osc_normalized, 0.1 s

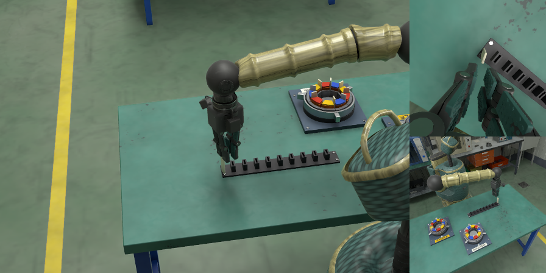R 673 -14 107, -1 0 -100, -8 -100 0, 13. Base. Camera -492 737 1234, 68 -40 -61, -54 -84 -6

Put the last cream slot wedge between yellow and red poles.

[0.020, -0.005, -0.014, 0.001, 0.000, -0.014, 0.77, 0.000, 0.000, 0.000]
